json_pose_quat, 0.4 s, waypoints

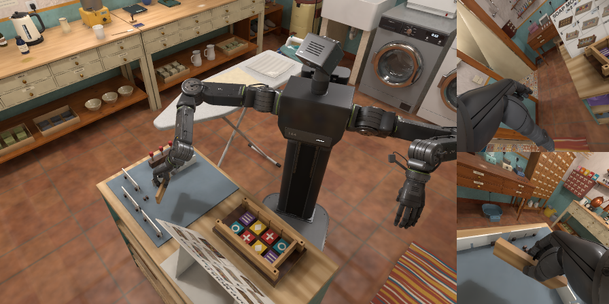R 483 -512 944, 20 5 -98, 17 -99 -2, 9, tips 13 27 105, 20 48 106, 5 49 105, -8 34 52, -18 33 47. L 418 342 1118, 0 0 -100, -100 0 0, 81, tips 13 10 103, 18 -89 104, 3 -90 105, -11 -90 102, -24 -88 86. Base. Camera 1139 77 1936, -66 -29 -70, -38 93 -2
{"right": {"position": [0.483, -0.512, 0.944], "rotation": [0.017, -0.991, -0.082, -0.102], "gripper": 0.009, "thumb": [0.013, 0.027, 0.105], "index": [0.020, 0.048, 0.106], "middle": [0.005, 0.049, 0.105], "ring": [-0.008, 0.034, 0.052], "little": [-0.018, 0.033, 0.047]}, "left": {"position": [0.418, 0.342, 1.118], "rotation": [0.001, 0.707, -0.707, -0.001], "gripper": 0.081, "thumb": [0.013, 0.010, 0.103], "index": [0.018, -0.089, 0.104], "middle": [0.003, -0.090, 0.105], "ring": [-0.011, -0.090, 0.102], "little": [-0.024, -0.088, 0.086]}, "base": [0.000, 0.000, 0.000]}

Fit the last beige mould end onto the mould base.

{"right": {"position": [0.470, -0.481, 0.963], "rotation": [0.049, -0.924, -0.368, -0.092], "gripper": 0.000, "thumb": [0.013, 0.033, 0.103], "index": [0.020, 0.045, 0.105], "middle": [0.005, 0.048, 0.105], "little": [-0.018, 0.034, 0.047]}, "left": {"rotation": [0.000, 0.708, -0.707, -0.001]}, "base": [0.000, 0.000, -0.001]}
